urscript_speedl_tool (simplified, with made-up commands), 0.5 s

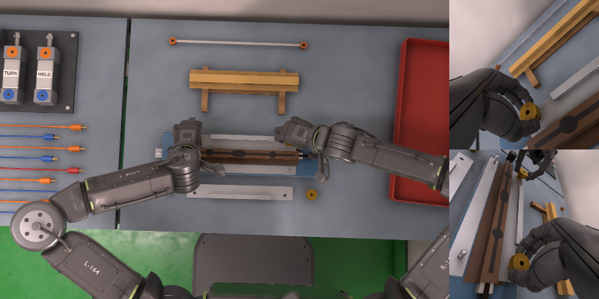R 154 1171 149, 2 100 0, -90 2 44, 20, tips 14 23 104, 20 55 104, 5 56 105, -8 36 48, -18 35 43. L -75 1171 157, 0 100 -1, -1 -1 -100, 20, tips 14 -24 104, 21 -56 105, 5 -56 105, -8 -35 47, -18 -35 43. Base. Camera 1240, 0 99 11, 100 0 0

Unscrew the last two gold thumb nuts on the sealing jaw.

right: speedl(in_tool([-0.002, -0.002, 0.001, -0.01, -0.01, -1.99]), a=5)
right: rq_move(239)
right: set_thumb([-0.002, -0.005, 0.004])
right: set_index([0.001, 0.003, 0.001])
right: set_middle([-0.001, 0.005, 0.003])
right: set_ring([0.000, 0.000, 0.000])
right: set_little([0.000, 0.000, 0.000])
left: speedl(in_tool([0.003, -0.001, 0.001, -0.01, 0.00, -1.57]), a=5)
left: rq_move(238)
left: set_thumb([-0.006, 0.031, 0.018])
left: set_index([0.002, -0.016, 0.008])
left: set_middle([0.001, -0.016, 0.009])
left: set_ring([0.000, 0.000, 0.000])
left: set_little([0.000, 0.000, 0.000])
set_base([0.000, 0.000, 0.000])
